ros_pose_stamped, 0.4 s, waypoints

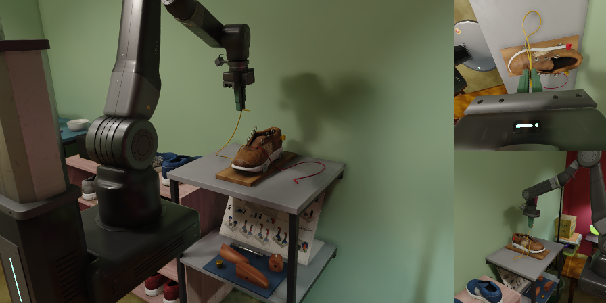R 549 -5 1027, 7 0 -100, 99 -9 7, 5. Base. Camera -422 -623 1253, 78 54 -32, 57 -82 -3
pose: {position: {x: 0.5494, y: -0.0045, z: 1.0270}, orientation: {x: 0.738, y: 0.674, z: 0.025, w: 0.023}}
gripper: {position: 0.0049}
base: {forward: 0.0000, left: 0.0000, turn_left: 0.000}

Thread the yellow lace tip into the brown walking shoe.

pose: {position: {x: 0.5440, y: -0.0467, z: 0.9733}, orientation: {x: 0.651, y: 0.751, z: 0.099, w: 0.037}}
gripper: {position: 0.0004}
base: {forward: 0.0001, left: -0.0001, turn_left: 0.000}
